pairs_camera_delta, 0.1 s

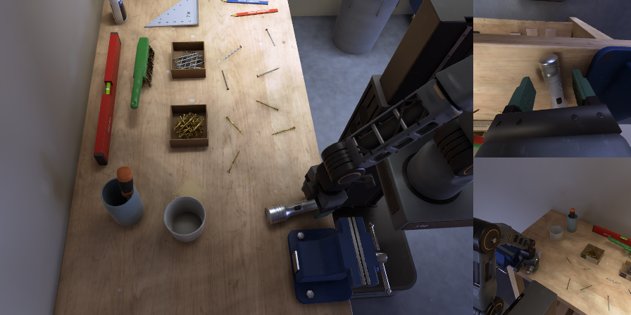R 196 106 910, -11 50 86, 29 84 -45, 65. Camera 1756, 4 -49 -87

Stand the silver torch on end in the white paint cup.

position x=-1 y=+7 z=+13 rotation rx=-0.1 ry=-0.1 rz=+0.1
